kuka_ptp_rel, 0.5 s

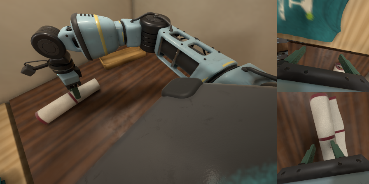R joints 127 21 -91 86 97 -79 -25, 565 -35 893, 4 21 -98, 100 -1 4, 51. L joints 133 57 -82 120 104 -102 -25, 432 255 966, 0 0 -100, 100 0 0, 110. Torso joints 329. Base. Camera 189 -54 1221, 42 -43 -80, -72 -69 0

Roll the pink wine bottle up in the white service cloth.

R: PTP_REL {A1 -0.76, A2 -4.67, A3 0.97, A4 -13.15, A5 -3.24, A6 0.96, A7 -8.74}
R: GRIP(50.5)
